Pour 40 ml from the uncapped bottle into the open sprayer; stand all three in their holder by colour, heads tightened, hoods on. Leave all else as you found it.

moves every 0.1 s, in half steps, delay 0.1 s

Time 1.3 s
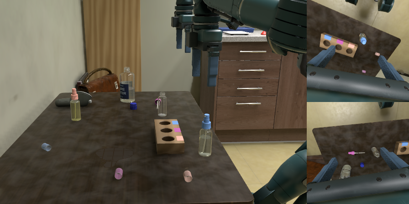C517 R527536547500600500518500402110e595490579 L532543446500600500517500402110e559504378

hold
B500498500
B498494501
B496488501
B494483502
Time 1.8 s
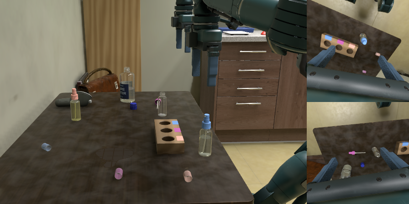C517 R527536548500600500518500402110e595490580 L532543448500600500518500402110e559504378

B493477503
B492472503
B491468504
B489465504
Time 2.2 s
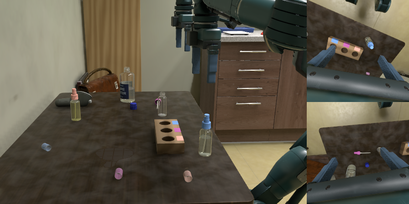C517 R528536558500600500518500402110e595490589 L534543457500600500518500402110e561504387

B489464504
B488463504
B489462505
B489464505
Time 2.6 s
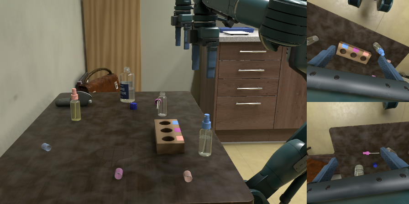C517 R528536574500600500520500402110e595490608 L536543474500600500520500402110e564504406

B490466504
B490469503
B491472503
B493477503
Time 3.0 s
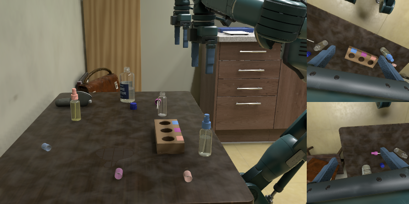C517 R529536586500600500521500402110e595490619 L537543485500600500521500402110e565504416

B495482502
B497488501
hold
hold
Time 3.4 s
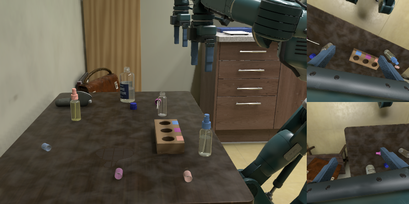C517 R529536592500600500521500402110e595490627 L538543492500600500521500402110e567504424

hold
hold
hold
hold
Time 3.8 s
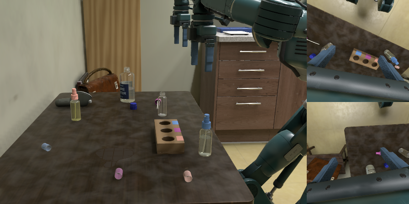C517 R529536592500600500521500402110e595490627 L538543492500600500521500402110e567504424

R491510495497514505490 L506502515510500497460
R478520491491530509500 L513506534521498493460
R463536485484552514500 L521510560536496487460
R448548479477572520500 L528512583550496481461
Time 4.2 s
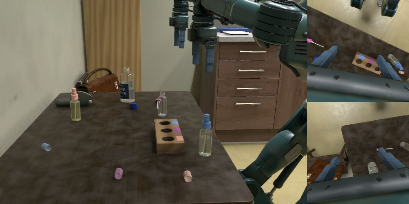C517 R526539591495600497507497400100e595491627 L539544496504599510522509403097e566506424

R439556472469588521500 L534510598559492475500
R433554471462594520500 L535506604565486472500
R435550473456592518500 L529496601566478470500
R438544475454588515500 L520490594566472470500
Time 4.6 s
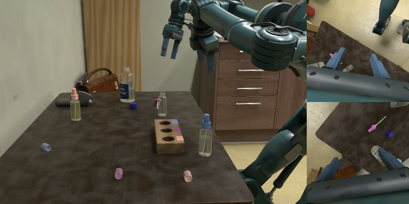C517 R513550586475595484450473418100e594499629 L546545517518584551534543416062e566520423

R440538474447584512500 L508484586566464466500
R440532476443582508500 L494480572566456464500
R440530476434582506500e502596502 L476482556563448461500e521562493
R440526478430580504500e503630493 L459488538559442459500e543590488
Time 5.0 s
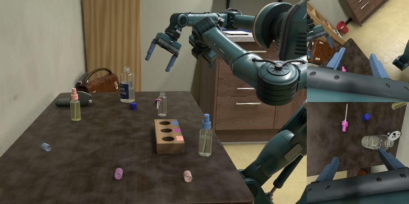C517 R501559582454584471419447475100e594512631 L547542533515547587565561455062e570539423

R443522480423578501500e504638483 L440506515552434456500e551594489
R447518483419574496500 L431524496546428455500e552582484
R456514486420562493500 L430540478534432459500e548560481
R462512489426552494500 L441552468527438462500e563584505
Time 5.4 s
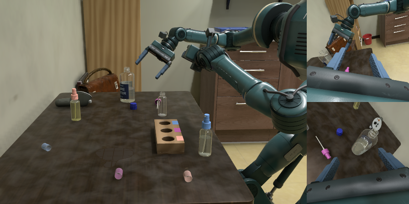C517 R490564578435565460425455548100e595536628 L534543535479515597590542513062e579555419

R467508493432544494500 L445566457519440465500e586610536
R471504494434538493500 L447588443513436462500e610622561
R477502495447528496500 L452604432509438462500e622610575
R488502498467518497500 L466606430503444465500
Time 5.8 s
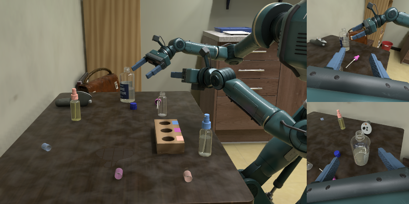C517 R484566576424547455445490583100e596552622 L523558526444514582583514555062e595575425

R494500499484508498500 L478592443500456472500
L486570458497468480500
L492544475498480488500
L496518488
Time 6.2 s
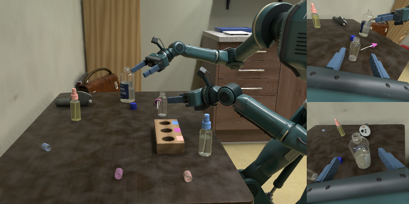C517 R482566576422542454449500586100e597556620 L518575515427525563566501575062e614588437

hold
L500500500
hold
R498504498 L499502504
R490510497 L489506510
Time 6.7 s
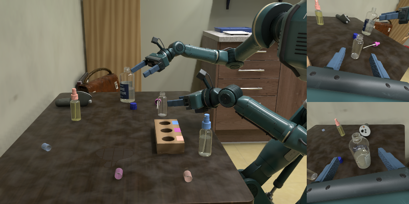C517 R482566576422542454449500586100e597556620 L518576514426525562564500577062e616589438

R477516493502502500500 L478510517
R466524487 L467516525502500500500
R457530482502500500500 L460520532
R450532477 L458522534
